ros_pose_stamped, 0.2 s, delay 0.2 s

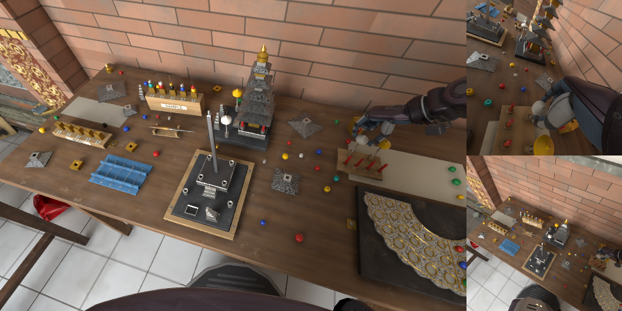R 512 -299 888, -13 11 -99, 64 76 0, 18, tips 13 18 104, 13 60 105, 6 37 62, -8 34 55, -18 33 50. Base. Head 7 56. Camera 122 5 1325, 56 7 -83, 11 -99 0
pose: {position: {x: 0.5119, y: -0.2991, z: 0.8881}, orientation: {x: -0.342, y: -0.936, z: -0.030, w: 0.081}}
gripper: {position: 0.0181}
thumb: {thumb_x: 0.0128, thumb_y: 0.0175, thumb_z: 0.1042}
index: {index_x: 0.0128, index_y: 0.0595, index_z: 0.1052}
middle: {middle_x: 0.0055, middle_y: 0.0369, middle_z: 0.0620}
ring: {ring_x: -0.0080, ring_y: 0.0341, ring_z: 0.0553}
little: {little_x: -0.0183, little_y: 0.0330, little_z: 0.0497}
base: {forward: 0.0000, left: 0.0000, turn_left: 0.000}
head: {pan: 0.114, tilt: 0.974}

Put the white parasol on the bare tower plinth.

pose: {position: {x: 0.5125, y: -0.2991, z: 0.8916}, orientation: {x: -0.342, y: -0.936, z: -0.030, w: 0.081}}
gripper: {position: 0.0009}
thumb: {thumb_x: 0.0127, thumb_y: 0.0254, thumb_z: 0.1035}
index: {index_x: 0.0136, index_y: 0.0510, index_z: 0.1037}
middle: {middle_x: 0.0055, middle_y: 0.0369, middle_z: 0.0590}
ring: {ring_x: -0.0080, ring_y: 0.0341, ring_z: 0.0523}
little: {little_x: -0.0173, little_y: 0.0330, little_z: 0.0477}
head: {pan: 0.112, tilt: 0.974}
